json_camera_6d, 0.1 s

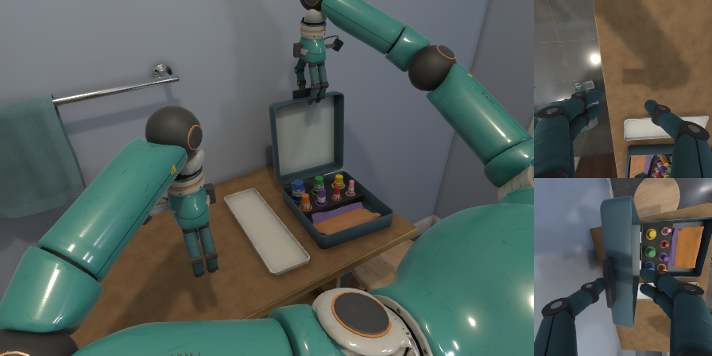R 108 -222 904, 1 77 63, 39 58 -71, 45, tips 0 -31 145, 12 31 146, -12 31 146. L -119 127 600, 2 80 60, -40 -55 74, 60, tips 0 39 146, 12 -37 147, -12 -38 147. Camera 593, -5 -84 -54
{"right": {"position": [0.108, -0.222, 0.904], "rotation": [0.920, -0.253, 0.301, 0.393, 0.580, -0.713], "gripper": 0.045, "thumb": [0.000, -0.031, 0.145], "index": [0.012, 0.031, 0.146], "middle": [-0.012, 0.031, 0.146]}, "left": {"position": [-0.119, 0.127, 0.600], "rotation": [-0.918, 0.254, -0.305, -0.396, -0.547, 0.738], "gripper": 0.060, "thumb": [0.000, 0.039, 0.146], "index": [0.012, -0.037, 0.147], "middle": [-0.012, -0.038, 0.147]}}

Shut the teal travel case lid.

{"right": {"position": [0.110, -0.223, 0.896], "rotation": [0.919, -0.256, 0.299, 0.393, 0.539, -0.745], "gripper": 0.044, "thumb": [0.000, -0.030, 0.145], "index": [0.012, 0.030, 0.146], "middle": [-0.012, 0.030, 0.146]}, "left": {"position": [-0.119, 0.127, 0.600], "rotation": [-0.918, 0.254, -0.305, -0.396, -0.547, 0.738], "gripper": 0.060, "thumb": [0.000, 0.039, 0.146], "index": [0.012, -0.038, 0.147], "middle": [-0.012, -0.038, 0.147]}}
